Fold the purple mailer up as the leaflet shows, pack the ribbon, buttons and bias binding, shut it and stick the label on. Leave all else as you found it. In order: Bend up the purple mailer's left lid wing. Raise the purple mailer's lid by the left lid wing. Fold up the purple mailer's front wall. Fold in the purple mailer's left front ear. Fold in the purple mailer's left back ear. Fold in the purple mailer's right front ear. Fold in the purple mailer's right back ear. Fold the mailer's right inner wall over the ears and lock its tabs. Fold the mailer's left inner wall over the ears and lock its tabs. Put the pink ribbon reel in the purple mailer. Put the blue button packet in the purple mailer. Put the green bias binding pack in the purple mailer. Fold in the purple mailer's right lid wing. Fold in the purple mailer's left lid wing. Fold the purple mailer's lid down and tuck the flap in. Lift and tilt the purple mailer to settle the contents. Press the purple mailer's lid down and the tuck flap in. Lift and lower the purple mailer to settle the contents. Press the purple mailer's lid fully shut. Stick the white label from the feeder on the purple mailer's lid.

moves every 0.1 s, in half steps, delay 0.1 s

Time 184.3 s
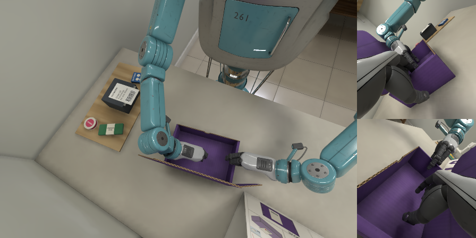C567 R499655279500600502595501470038t515510624i515583625m506544575e468605352 L536654270463593508590538477030t515484624i516422625m506456575e626606304

R495412530496514500500 L500502500
R479412532498518500500 L500488500500502496500
R448434537500526500500 L496452504498506484500e505458472
R420460543500532498500 L499422506496502476500m500500499
R406478543500536498500e435494572 L516422505496490476500
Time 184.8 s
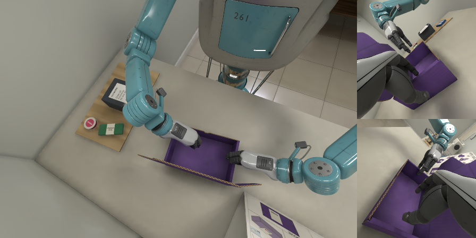C567 R488637289500600499587500451038t515510624i515583625m506544575e452606366 L536645271472596507592528474030t515484624i516422625m506456576e628599300

R418488536502530498500e450492562 L534440505498480482500
R456494520502516500500 L542460506501472490500m500500499
L546474506502468496500
R500500498 L546478504502466498500
L546480504500468498500
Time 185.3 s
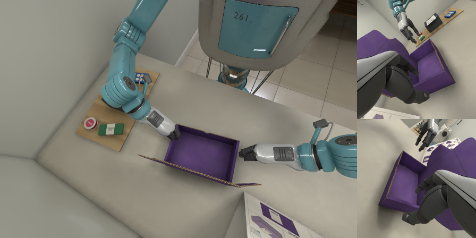C567 R477635294500600500579500439038t515510624i515583625m506544575e446605374 L547635272481598501598519499030t515484624i516422625m506456574e643590301

L544480506500468498500
L546480506500466498500
L546480504502466498500
L538484504502472500500
L520492502
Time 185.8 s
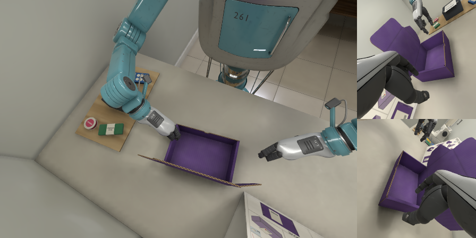C567 R477635294500600500579500439038t515510624i515583625m506544575e446605374 L558629273483598495594518528030t515484624i516422625m506456574e657584307

L504498500500496500500
hold
L500500500
Ri500501500
Rt500496501i501506501m499500508
Rt500488501i503513501m498509528
Rt500482500i505519500m498535546
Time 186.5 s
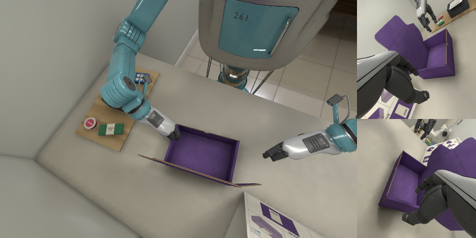C567 R477635294500600500579500439042t515508625i515587626m506543579e446605374 L559629273483598495594518529030t515484624i516422625m506456574e657584307

Rt500482498i505514499m498560541
Ri504510498m499555523
Rm501528505
Rm501512500
hold
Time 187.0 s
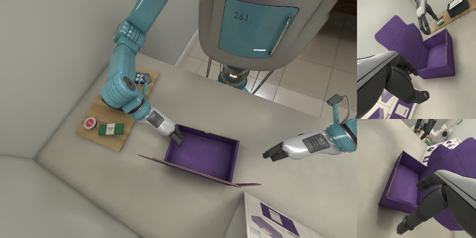C567 R477635294500600500579500439096t515488623i521605624m504602625e446605374 L559629273483598495594518529030t515484624i516422625m506456574e657584307

Li500499500
Lt500505501i500493502m500500508
Lt500515502i502483502m499491529
Lt500521500i504480500m498465546
Lt500522498i505482498m498440541
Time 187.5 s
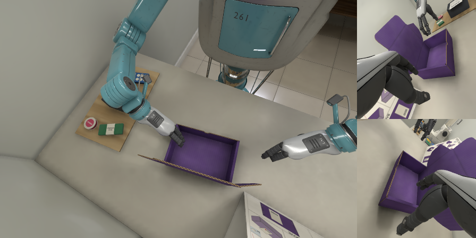C567 R477635294500600500579500439096t515488623i522606624m505606626e446605374 L559629273483598495594518529046t515493626i516410627m505455592e657584307

Lt500516497i504487497m499445523
Lt500509498m500472505
Lm500488500
hold
hold
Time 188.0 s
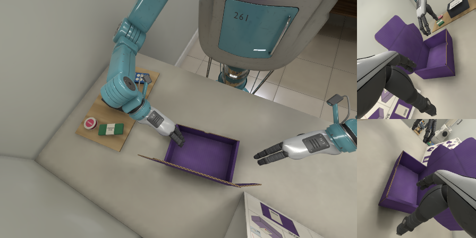C567 R477635294500600500579500439096t515488623i522606624m505606626e446605374 L559629273483598495594518529096t515512623i521394624m504397626e657584307

hold
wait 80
R459504510500516500500t500502501i500497501m500498500
R420508521498530500500t500508501i500492501m500492499
R401510527498536500500t500511501i500489501m500489500
R403508525500536500500t500513501i500488500m500488500
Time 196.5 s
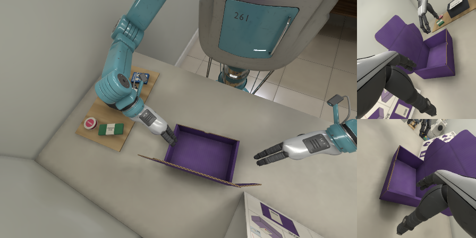C567 R467636297500600499570499428094t515491624i521600626m505601625e441605383 L559629273483598495594518529096t515512623i521394624m504394626e657584307

R403506523500536500500t500503501i500499500m499500500
R403506523500536500500t500511502i499494501m500498500 L500500500
R403506523500536500500t500496499i500497500m500496500
R404506521500538500500t500501498i500497500m500495500
R404506521500538500500t500496498i500500499m500496500
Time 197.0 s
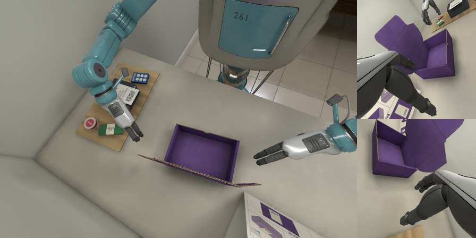C567 R441638303501600499542499409074t515502626i521590626m504593625e436602395 L559629273483598495594518529096t515512623i521394624m504394626e657584307

R404506521500536500500t500501499
R404504521498536502500t500504500i500497500m500497500
R406504521498536502500t501517500i500489500m500494499
R406504521500536502500t500502500i500500501m499500500
R404506521500536500500t500498500i500503500m500502500
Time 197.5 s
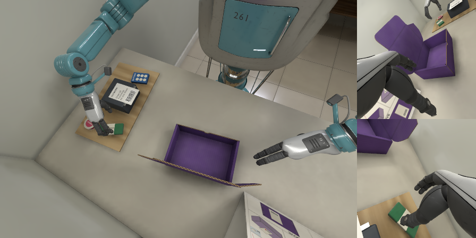C567 R415639309500600498509498400062t515509625i521585626m504587625e433598401 L559629273483598495594518529096t515512623i521394624m504394626e657584307

R404506519500536500500
R404504521500536500500
R406504521500536502500
R412504520500534502500
R445504511500522500500
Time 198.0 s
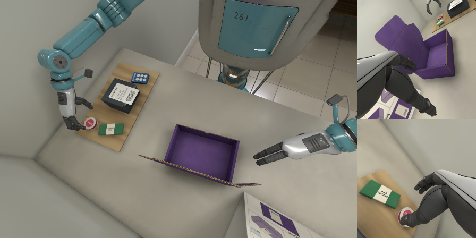C567 R389641315500600498475498403071t515504625i521590626m504590625e432596399 L559629273483598495594518529096t515512623i521394624m504394626e657584307

hold
R498500500
hold
hold
hold
hold
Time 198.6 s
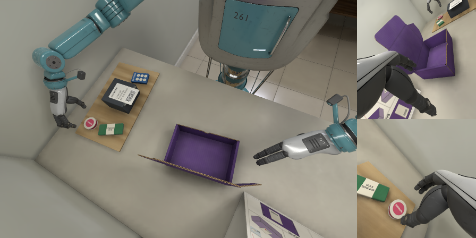C567 R384641316500600498469498405071t515504625i521590626m504590625e432596398 L559629273483598495594518529096t515512623i521394624m504394626e657584307

R500528498500500502500
R498556498
R498570498
R498566498500500502500
R498552498
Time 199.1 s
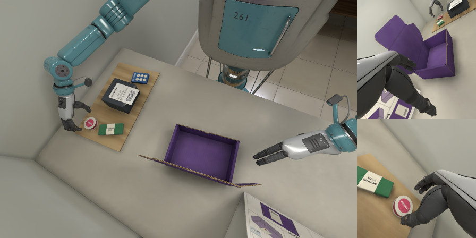C567 R384654315499600498469498405071t515504625i521590626m504590625e435600395 L559629273483598495594518529096t515512623i521394624m504394626e657584307

R498538498
R500530498
R500526500
R500516500
hold
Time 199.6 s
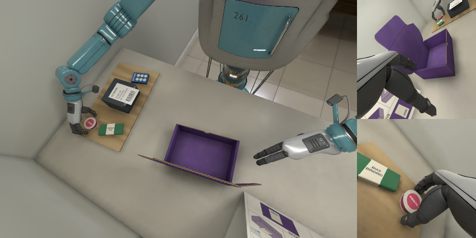C567 R383662315498600498469497405072t515503625i521590626m504590625e437602392 L559629273483598495594518529096t515512623i521394624m504394626e657584307

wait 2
Rt500502500i500498500m500497500
Rt500504500i500496500m500495500
Ri500496500m500495500
Rt500504500i500496500m500495500
Rt500505500i500495500m500495500
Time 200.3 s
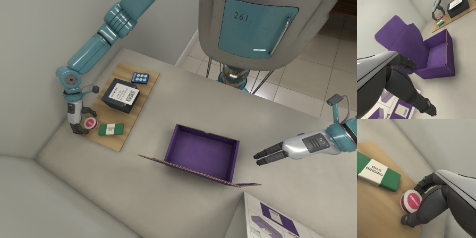C567 R383662315498600498469498405066t515505624i521586626m504585625e437602392 L559629273483598495594518529096t515512623i521394624m504394626e657584307

Rm500495500
Rt500505500i500495500m500495500
Rt500505500i500495500m500495500
Rt500505500i500495500m500495500
Rt500505500i500495500m500495500
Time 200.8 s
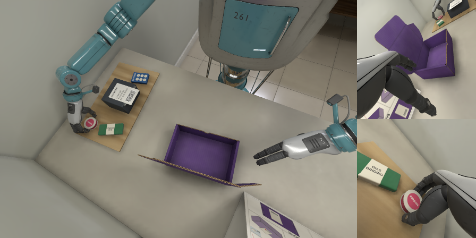C567 R383662315498600498469498405054t515509624i521579626m504578625e437602392 L559629273483598495594518529096t515512623i521394624m504394626e657584307

Rt500505500i500495500m500495500
Rt500501500i500499500m500495500
Rt500504500i500498500m500500499
Rt501509499i500496499m500499499
Rt501513499i500494499
Rm500497499
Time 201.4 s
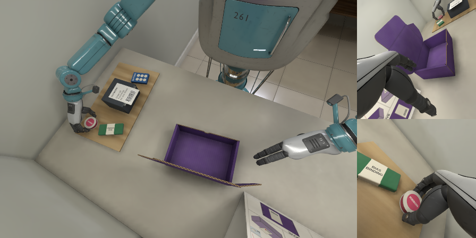C567 R383662315498600498469498405050t515510624i521576625m504575625e437602392 L559629273483598495594518529096t515512623i521394624m504394626e657584307

Rt500512499i500492499m500495499
hold
hold
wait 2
R500472500
R500442500500500498500
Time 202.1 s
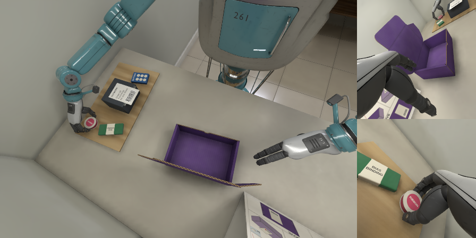C567 R384661315499600498469498405050t515511624i522576625m504575625e436602392 L559629273483598495594518529096t515512623i521394624m504394626e657584307

R500414502
R506402501
R533416493
R566444486e489486535
R590472482
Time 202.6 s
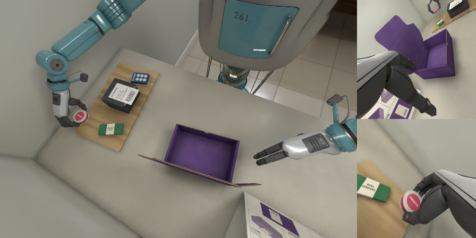C567 R388640314499600498469498405050t515511624i522576625m504575625e432596400 L559629273483598495594518529096t515512623i521394624m504394626e657584307

R602490480
R607500478
R607500476
R607500476
R607500478
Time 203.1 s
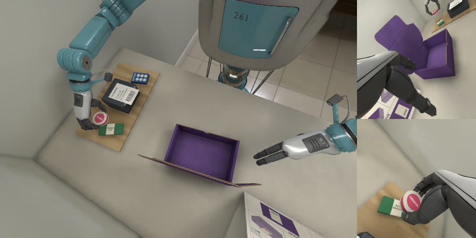C567 R416637308499600498469498405050t515511624i522576625m504575625e434600403 L559629273483598495594518529096t515512623i521394624m504394626e657584307

R609500478
R607500478
R607498478500498498500t502512500i499493499m500496500
R607498478
R605498476
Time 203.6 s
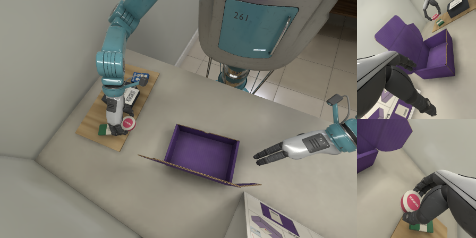C567 R445637302500600498469498405050t515511624i521576625m504575625e440608395 L559629273483598495594518529096t515512623i521394624m504394626e657584307

R607500476
R607500478
R607500476
R603500470t500512499
R602502463
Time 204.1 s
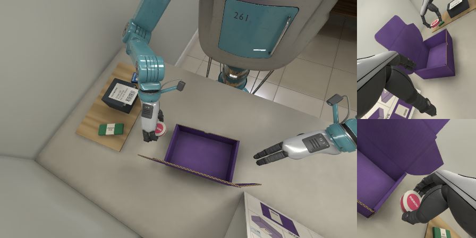C567 R473637296500600498469498405050t516511625i521576625m504575626e452616380 L559629273483598495594518529096t515512623i521394624m504394626e657584307

R600502459
R600502457
R599502455
R599502455e568494438
R599502455e568488442
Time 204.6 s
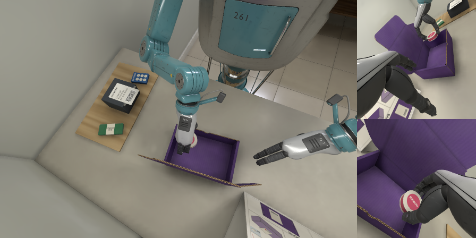C567 R500638284500600498469498405050t516511625i521576625m504575626e471617363 L559629273483598495594518529096t515512623i521394624m504394626e657584307

R592506459
R559528475
R521552492t499512499
R500564500
R496566502
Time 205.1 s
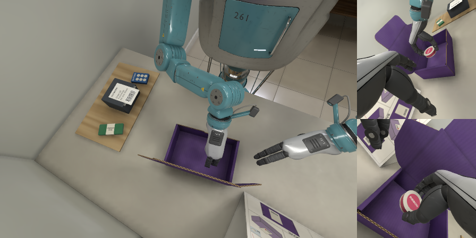C567 R516646277500600498470498405050t515511625i521576625m504575626e481618358 L559629273483598495594518529096t515512623i521394624m504394626e657584307

R498564502
R500560500
R500544500
R500526500
R500518500
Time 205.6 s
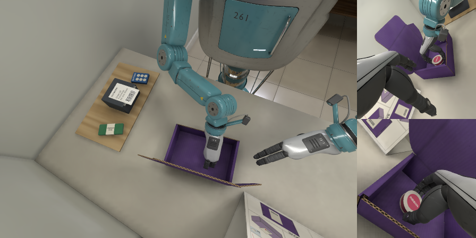C567 R515660277500600498470498405050t514511625i521576625m504575626e482622362 L559629273483598495594518529096t515512623i521394624m504394626e657584307

R500516500
hold
hold
hold
hold
R500500500
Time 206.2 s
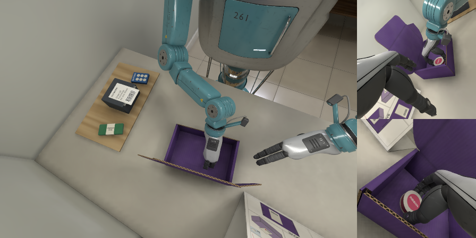C567 R515663277500600498470498405050t514511625i521576625m504575626e483622363 L559629273483598495594518529096t515512623i521394624m504394626e657584307

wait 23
Rt501512499m501496498
hold
hold
hold
hold
hold
hold
hold
hold
hold
hold
hold
hold
hold
hold
hold
hold
hold
hold
Rt502512499m500496500
hold
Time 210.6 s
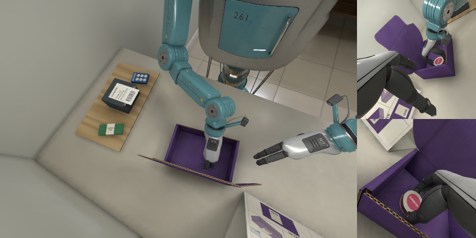C567 R515663277500600498470498405050t515511625i521576625m505575625e483622363 L559629273483598495594518529096t515512623i521394624m504394626e657584307

hold
hold
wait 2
R500498500t500507499i500496499m500498499
R500494500t500501500i500499500m500499500
R500486500t500499500i500501500m500501500e493494493
